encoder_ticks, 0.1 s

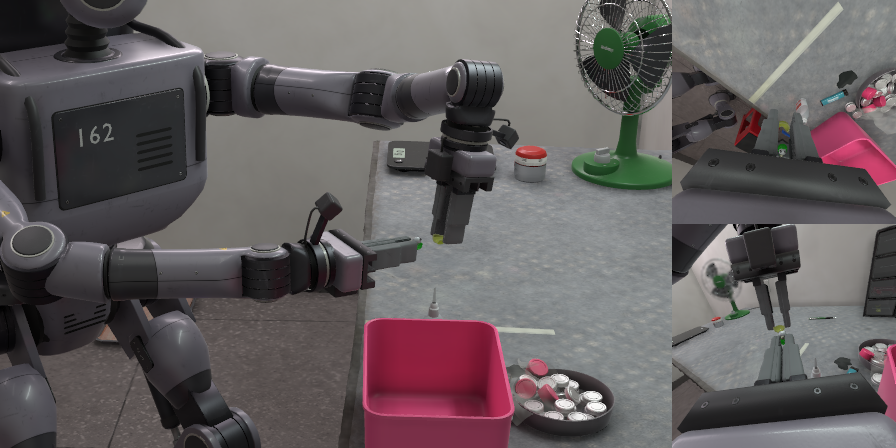R joints 71 2 -74 54 -33 29 -82, 577 170 153, 21 98 -5, 98 -21 0, 6. L joints 92 23 -64 47 81 -109 -79, 584 246 163, -4 -14 -99, 98 -21 -1, 19. Torso joints 228. Camera 1553 -817 754, -69 61 -38, 66 75 1
2854,2067,1211,2667,1678,2375,1110,6,3091,2313,1321,2578,2968,806,1155,19,228

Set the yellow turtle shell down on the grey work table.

2861,2068,1203,2682,1675,2360,1123,7,3089,2307,1315,2596,2978,810,1179,17,229
